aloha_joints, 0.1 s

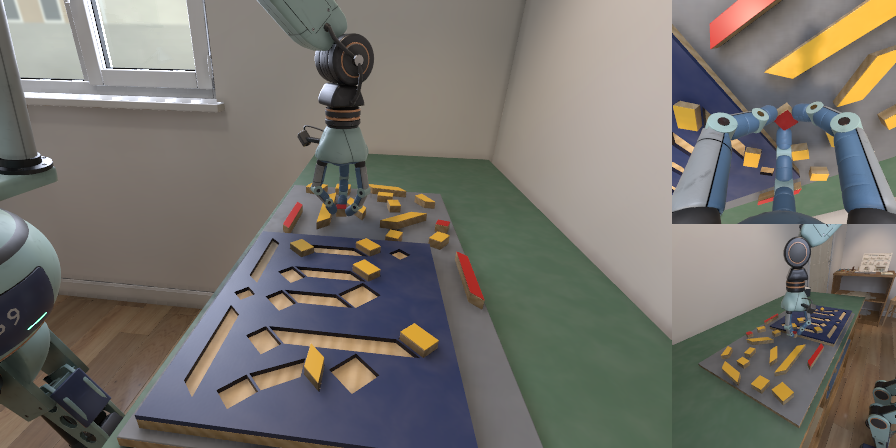R joints -35 41 86 -5 46 4, 455 331 68, 1 2 -100, 83 56 2, 20, tips 0 -17 146, 16 9 146, -16 9 147. Torso joints 277. Base. Camera 559 -284 324, -16 89 -43, 98 19 2
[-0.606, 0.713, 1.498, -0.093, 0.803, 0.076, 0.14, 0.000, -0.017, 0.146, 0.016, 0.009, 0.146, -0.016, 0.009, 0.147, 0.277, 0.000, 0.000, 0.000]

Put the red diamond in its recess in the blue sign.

[-0.534, 0.611, 1.693, -0.064, 0.703, 0.154, 0.04, 0.000, -0.013, 0.144, 0.012, 0.008, 0.145, -0.010, 0.006, 0.144, 0.277, 0.000, 0.000, 0.000]
